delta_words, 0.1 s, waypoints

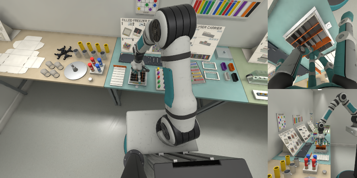R 26 766 546, -4 100 0, -99 -4 13, 2, tips 0 -8 146, 106 -35 136, 6 7 147, -7 7 147, -101 -33 138. Base. Camera 855, 0 89 45, 100 0 0

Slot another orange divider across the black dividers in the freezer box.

R left 1 down 2 near 1 tipaway 0 close 2t500503499i501500499m496497497r504497498l500500500 B501500500
